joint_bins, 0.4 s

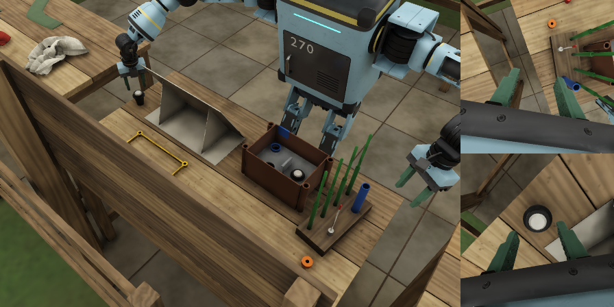R joints 92 70 -117 58 -72 56 -77, 393 -664 107, -1 -1 -100, -87 49 0, 57. L joints 104 85 -80 103 97 -85 -14, 428 486 386, 25 -16 -96, -53 -85 0, 53. Torso joints 495. Base. Camera 1146 498 1195, -50 -42 -76, -64 77 0

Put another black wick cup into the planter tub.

102 113 133 105 146 114 115 133 128 128 128 128 128 128 128 122 128 128 128 128
